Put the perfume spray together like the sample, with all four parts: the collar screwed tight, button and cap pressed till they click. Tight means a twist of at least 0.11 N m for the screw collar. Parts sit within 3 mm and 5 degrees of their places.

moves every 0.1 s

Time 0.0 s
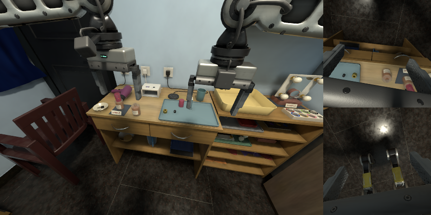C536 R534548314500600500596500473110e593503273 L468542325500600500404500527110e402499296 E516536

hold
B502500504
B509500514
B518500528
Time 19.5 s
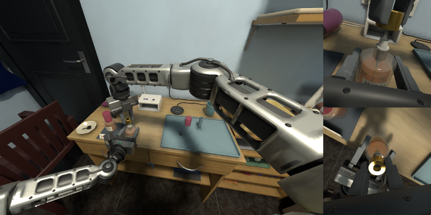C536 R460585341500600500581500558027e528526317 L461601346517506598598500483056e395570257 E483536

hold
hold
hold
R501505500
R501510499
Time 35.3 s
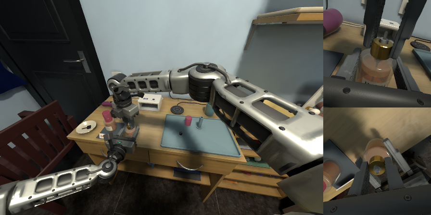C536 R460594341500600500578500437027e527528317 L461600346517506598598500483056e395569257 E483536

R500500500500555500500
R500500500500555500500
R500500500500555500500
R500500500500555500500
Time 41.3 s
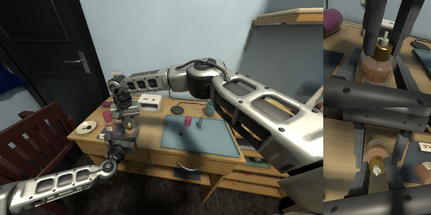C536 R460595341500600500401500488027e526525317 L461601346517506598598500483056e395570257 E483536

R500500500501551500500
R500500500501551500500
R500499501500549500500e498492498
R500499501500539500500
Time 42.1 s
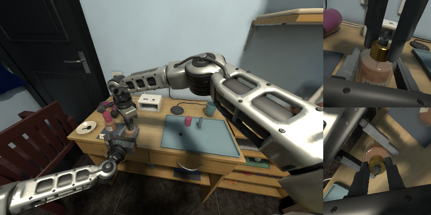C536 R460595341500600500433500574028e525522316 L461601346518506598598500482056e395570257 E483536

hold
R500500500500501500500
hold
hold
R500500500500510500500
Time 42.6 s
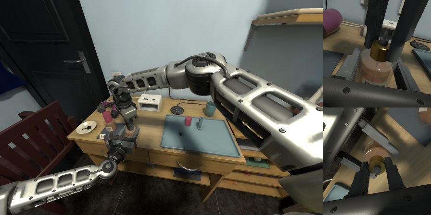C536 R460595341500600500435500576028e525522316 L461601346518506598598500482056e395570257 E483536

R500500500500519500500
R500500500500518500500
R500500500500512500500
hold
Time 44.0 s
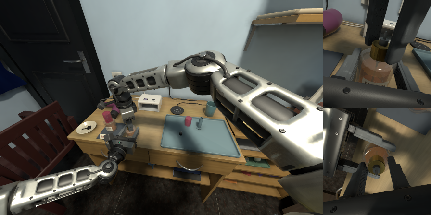C536 R460595341500600500454500589037e525521316 L461601346518506598598500482056e395570257 E483536

R500491500500499500500
R503481500500498500500
R507469500500497500500
R519467502500496500500
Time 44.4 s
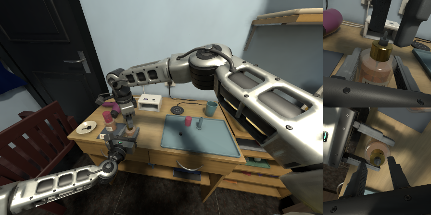C536 R462587341500600500452500588037e527517315 L461601346518506598598500482056e395570257 E483536

R535477504499495500500
R547489505499494500500
R551496505500494500500
R551500505500495500500
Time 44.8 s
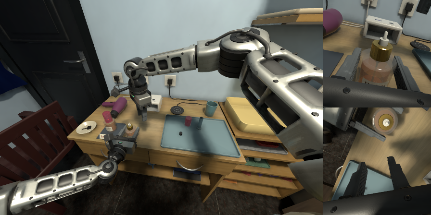C536 R480581343500600500445500583037e546510317 L461601346518506598598500482056e395570257 E483536

R551500505500495500500
R552501505500495499500
R552500505500495499500
R551503505499495499500
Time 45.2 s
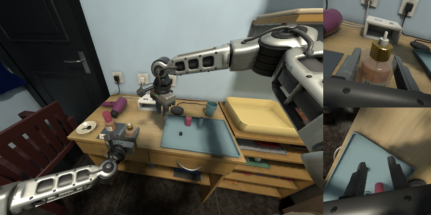C536 R502581345500600501439499579037e566510316 L461601346518506598598500482056e395570257 E483536

R550508505499495500500e540504489
R543516504500495500500
R534524503500495500500
R523530503500496499500
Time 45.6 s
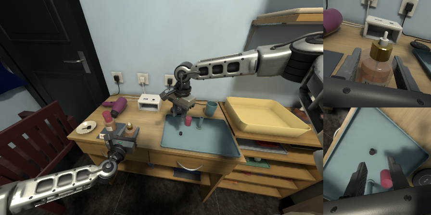C536 R520587346499600500433499574037e581513312 L461601346518506598598500482056e395570257 E483536

R515534502
R508530501500499500500
R503523500
R501514501
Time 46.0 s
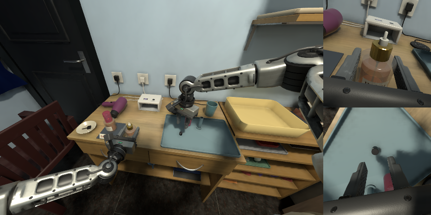C536 R525599347500600500431500573037e583519312 L461601346517506598598500482056e395570257 E483536

hold
hold
R499499500
hold
hold
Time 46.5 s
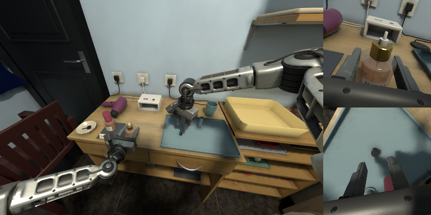C536 R525601347500600500431500573037e583519312 L461601346517506598598500483056e395570257 E483536

R499507498
R498514496
R498521496
R499524498
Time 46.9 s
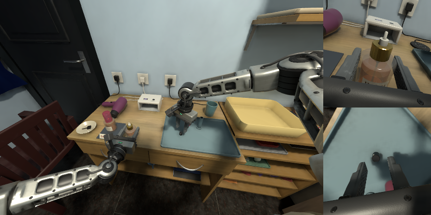C536 R524606345500600500431500573037e582521313 L461601346517506598598500483056e395570257 E483536

R500522500
R500517500e495505503
R500510500
hold
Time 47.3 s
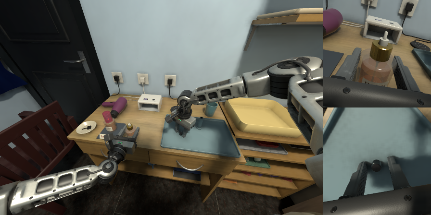C536 R524613345500600500431500573037e580524314 L461601346517506598598500483056e395570257 E483536

hold
hold
R500500500500500500463
hold
hold
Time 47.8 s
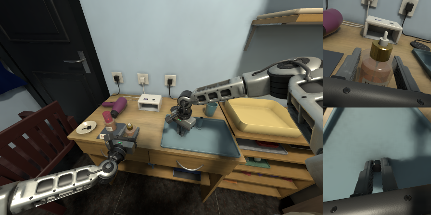C536 R524613345500600500431500573015e580524315 L461601346517506598598500483056e395570257 E483536

hold
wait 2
R500496501
R500488501
R499475500
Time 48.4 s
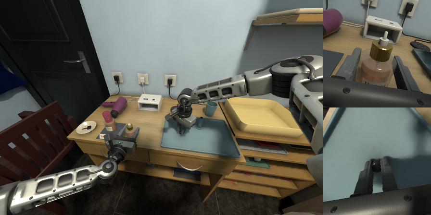C536 R524610345500600500431500573015e580523314 L461601346517506598598500483056e395570257 E483536

R496462500
R490453499
R482450499
R471455498e480476502
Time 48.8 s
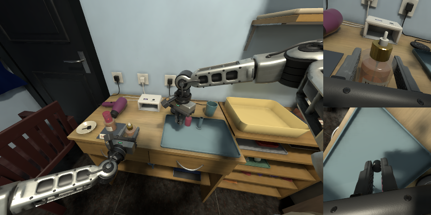C536 R518590345500600500431499573015e581516312 L461601346517506598598500483056e395570257 E483536

R460463498e469480506
R452474497e461487509
R447484496500499500500e455492509
R444493496
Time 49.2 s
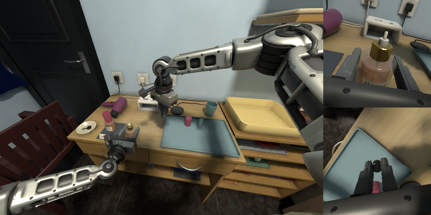C536 R497580343500600500431500572015e565509316 L461601346517506598598500483056e395570257 E483536

R443498496
R443500497
R444500496
R447504497
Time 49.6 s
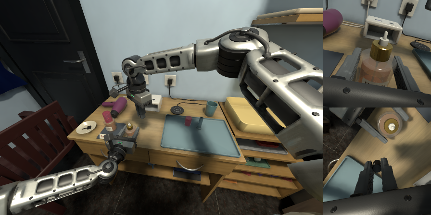C536 R473579342500600500431500572015e542511317 L461601346517506598598500483056e395570257 E483536

R451510497
R464515498
R482518499
R496515501
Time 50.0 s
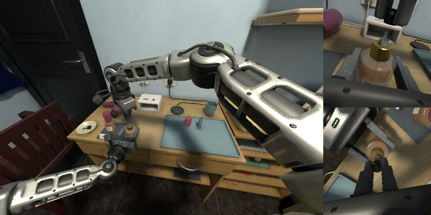C536 R461586341500600500431500572015e527517315 L461601346517506598598500483056e395570257 E483536

hold
hold
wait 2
R499501500
hold
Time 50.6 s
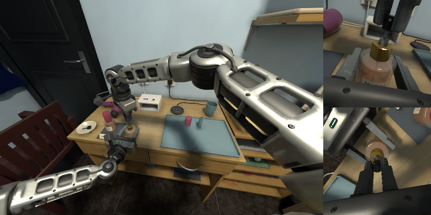C536 R460586341500600500431500572015e526517315 L461601346517506598598500483056e395570257 E483536

R499503499
R500505500
R500510500
R500514500
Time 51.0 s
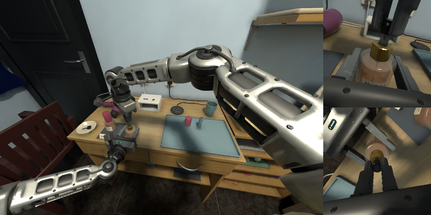C536 R460588341500600500431500572015e526518316 L461601346517506598598500483056e395570257 E483536

R500518501
R500521501
R500518501 L500503500
R500517501 L500504500
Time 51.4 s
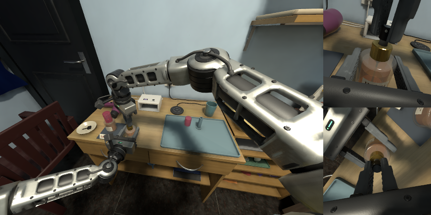C536 R461592341499600501430499572015e527522317 L462603347517506598599500483056e397572257 E483536

R500511500 L500505500
R500505500
R500501500
R500497500
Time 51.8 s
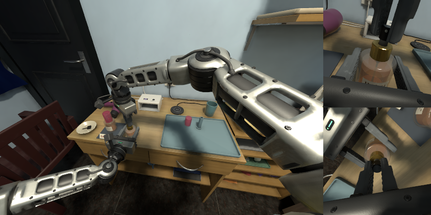C536 R460590341500600501431500572015e526519316 L461601346517506598598500483056e395570257 E483536

R500496500
hold
hold
R500496501500500500540
R500496501500500500540
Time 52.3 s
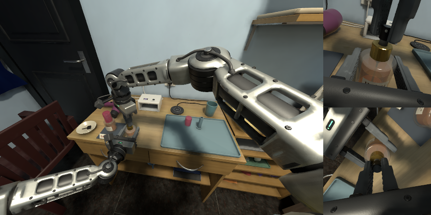C536 R460590341500600500431500572016e526519316 L461601346518506598598500482056e395570257 E483536

R500498500500500500526
hold
hold
hold
R500497501
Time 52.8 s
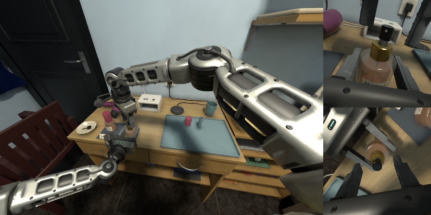C536 R460588341500600501431499572055e526519316 L461601346518506598598500482056e395570257 E483536

R501491501
R509483503
R522476507499502500500
R535478512499503500500
